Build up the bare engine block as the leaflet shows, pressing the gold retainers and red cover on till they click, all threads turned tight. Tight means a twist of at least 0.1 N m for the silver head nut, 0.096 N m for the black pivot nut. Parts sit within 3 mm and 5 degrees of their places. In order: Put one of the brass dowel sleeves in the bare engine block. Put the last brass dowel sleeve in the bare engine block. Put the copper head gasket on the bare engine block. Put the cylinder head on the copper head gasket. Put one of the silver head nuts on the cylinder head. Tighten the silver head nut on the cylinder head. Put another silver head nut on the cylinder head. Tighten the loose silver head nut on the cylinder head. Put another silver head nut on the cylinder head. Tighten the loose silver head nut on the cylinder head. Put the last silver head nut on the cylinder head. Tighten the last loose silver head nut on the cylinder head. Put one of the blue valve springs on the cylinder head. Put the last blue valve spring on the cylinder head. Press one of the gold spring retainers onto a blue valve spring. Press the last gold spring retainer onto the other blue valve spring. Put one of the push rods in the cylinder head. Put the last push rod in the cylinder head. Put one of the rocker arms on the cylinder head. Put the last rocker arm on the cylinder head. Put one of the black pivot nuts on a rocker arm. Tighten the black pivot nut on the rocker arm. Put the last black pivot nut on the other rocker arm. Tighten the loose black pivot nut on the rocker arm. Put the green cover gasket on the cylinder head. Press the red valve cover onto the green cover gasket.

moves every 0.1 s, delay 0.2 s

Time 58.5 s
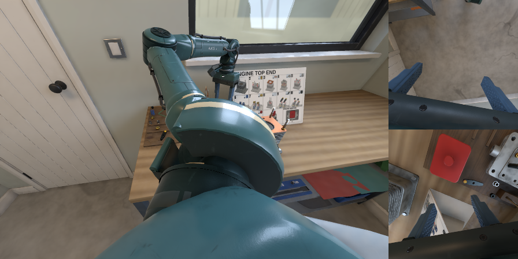C540 R532579401500600497435503576064e476517352 L386560239500600500479500402110e412511170 E423540

R460512534502522501500
R461512533502521501500
R464511530502520501500
R468510527501518500500
R476508521501514500500
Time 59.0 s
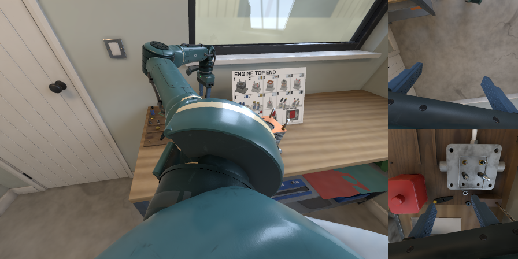C540 R510585419498600499469501595064e475525353 L386560239500600500479500402110e412511170 E423540

R483505515502510501500
R491502508501505501500e503500500
Re502498500
hold
hold
